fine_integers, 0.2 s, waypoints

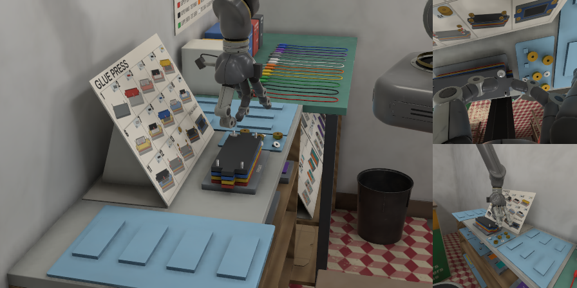R 523 36 87, 0 0 -100, 7 -100 0, 22, tips 0 -24 158, 30 124 157, 0 21 160, -30 122 160. Base. Camera -162 1225 616, 49 -78 -39, -85 -52 -1
52263,3552,8671,31361,1067,10,2172,0,-2382,15810,3034,12402,15730,0,2120,16025,-3034,12190,15953,0,0,0

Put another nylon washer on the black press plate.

52121,1701,8360,31374,-575,6,2080,0,-2331,15811,3034,12406,15754,0,2075,16031,-3034,12526,15625,-10,1,3
